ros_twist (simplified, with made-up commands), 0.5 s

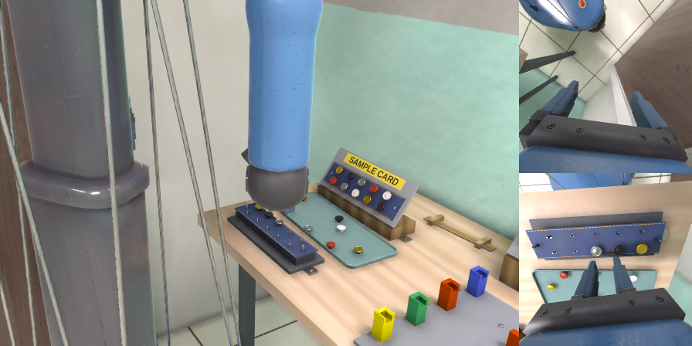R 353 -127 74, 0 0 -100, 46 89 0, 29. L 371 341 137, 0 0 -100, 5 100 0, 94. Base. Camera -652 -490 617, 84 36 -40, 40 -92 2

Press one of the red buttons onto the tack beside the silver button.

right_twist: {linear: {x: 0.102, y: 0.006, z: 0.008}, angular: {x: 0.00, y: 0.00, z: 0.66}}
right_gripper: {position: 0.029}
left_twist: {linear: {x: 0.000, y: 0.000, z: 0.000}, angular: {x: 0.00, y: 0.00, z: 0.00}}
left_gripper: {position: 0.094}
cmd_vel: {linear: {x: 0.000, y: 0.000}, angular: {z: 0.000}}
